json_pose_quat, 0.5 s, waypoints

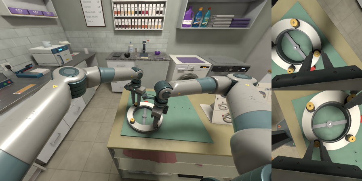R 434 -234 906, 0 0 -100, 74 -67 0, 24. L 635 -159 904, 0 0 -100, 77 63 0, 37. Base. Camera 140 -25 1413, 78 -20 -60, -26 -97 0
{"right": {"position": [0.434, -0.234, 0.906], "rotation": [0.002, -0.914, -0.405, 0.000], "gripper": 0.024}, "left": {"position": [0.635, -0.159, 0.904], "rotation": [0.001, -0.428, -0.904, 0.000], "gripper": 0.037}, "base": [0.000, 0.000, 0.000]}

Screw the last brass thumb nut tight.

{"right": {"position": [0.434, -0.233, 0.905], "rotation": [0.000, -0.977, 0.215, 0.001], "gripper": 0.000}, "left": {"rotation": [0.002, -0.383, -0.924, 0.000]}}
